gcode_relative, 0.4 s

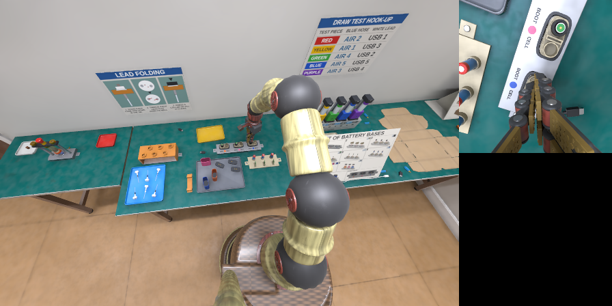R 650 70 64, 0 0 -100, 86 50 0, 0. Base. Camera 46 193 930, 51 0 -86, 1 -100 0

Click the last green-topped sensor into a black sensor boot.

G91 G1 X0.3 Y0.0 Z-4.3 A0.0 B0.0 C0.0 S0.3
